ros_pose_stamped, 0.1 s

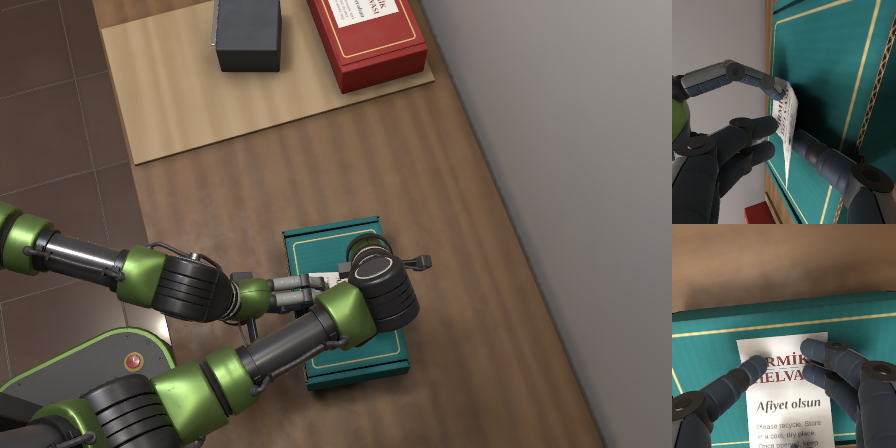R 623 -126 92, 1 -1 -100, -31 -95 1, 28, tips 0 -23 145, 12 22 147, -12 22 147. L 546 -103 107, 86 -26 -43, -41 14 -90, 10, tips 0 13 145, 12 -14 146, -12 -14 146. Base. Camera 433 -381 1208, 16 31 -94, 89 -46 0
right_pose: {position: {x: 0.6233, y: -0.1265, z: 0.0921}, orientation: {x: 0.988, y: -0.157, z: 0.006, w: 0.005}}
right_gripper: {position: 0.0275}
right_thumb: {thumb_x: 0.0000, thumb_y: -0.0226, thumb_z: 0.1453}
right_index: {index_x: 0.0115, index_y: 0.0218, index_z: 0.1467}
right_middle: {middle_x: -0.0115, middle_y: 0.0223, middle_z: 0.1470}
left_pose: {position: {x: 0.5455, y: -0.1033, z: 0.1071}, orientation: {x: -0.499, y: 0.683, z: -0.427, w: 0.320}}
left_gripper: {position: 0.0097}
left_thumb: {thumb_x: 0.0000, thumb_y: 0.0130, thumb_z: 0.1452}
left_index: {index_x: 0.0115, index_y: -0.0137, index_z: 0.1458}
left_middle: {middle_x: -0.0115, middle_y: -0.0139, middle_z: 0.1457}
base: {forward: 0.0000, left: 0.0000, turn_left: 0.000}

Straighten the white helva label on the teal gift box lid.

right_pose: {position: {x: 0.6214, y: -0.1269, z: 0.0809}, orientation: {x: 0.987, y: -0.158, z: -0.001, w: 0.009}}
right_gripper: {position: 0.0372}
right_thumb: {thumb_x: 0.0000, thumb_y: -0.0305, thumb_z: 0.1473}
right_index: {index_x: 0.0115, index_y: 0.0248, index_z: 0.1477}
right_middle: {middle_x: -0.0115, middle_y: 0.0225, middle_z: 0.1470}
left_pose: {position: {x: 0.5408, y: -0.1018, z: 0.1063}, orientation: {x: -0.499, y: 0.683, z: -0.426, w: 0.320}}
left_gripper: {position: 0.0289}
left_thumb: {thumb_x: 0.0000, thumb_y: 0.0270, thumb_z: 0.1452}
left_index: {index_x: 0.0115, index_y: -0.0191, index_z: 0.1468}
left_middle: {middle_x: -0.0115, middle_y: -0.0193, middle_z: 0.1467}
base: {forward: 0.0002, left: 0.0001, turn_left: 0.000}
